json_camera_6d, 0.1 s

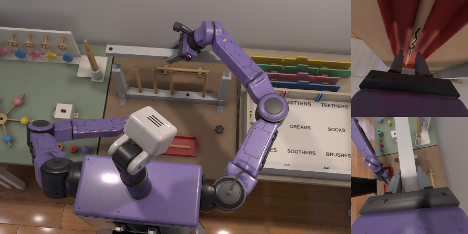R -18 -231 1482, -66 25 71, 8 -92 39, 39. L -56 113 1708, 58 37 73, 9 -92 39, 32. Base. Camera 1648, -1 -39 -92
{"right": {"position": [-0.018, -0.231, 1.482], "rotation": [-0.746, -0.313, -0.588, 0.077, -0.918, 0.390], "gripper": 0.039}, "left": {"position": [-0.056, 0.113, 1.708], "rotation": [-0.812, 0.157, 0.562, 0.092, -0.916, 0.390], "gripper": 0.032}, "base": [0.000, 0.000, 0.000]}

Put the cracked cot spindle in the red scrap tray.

{"right": {"position": [-0.018, -0.230, 1.481], "rotation": [-0.745, -0.313, -0.589, 0.078, -0.918, 0.389], "gripper": 0.020}, "left": {"position": [-0.060, 0.096, 1.669], "rotation": [-0.822, 0.124, 0.556, 0.122, -0.915, 0.385], "gripper": 0.032}, "base": [0.000, 0.000, 0.000]}
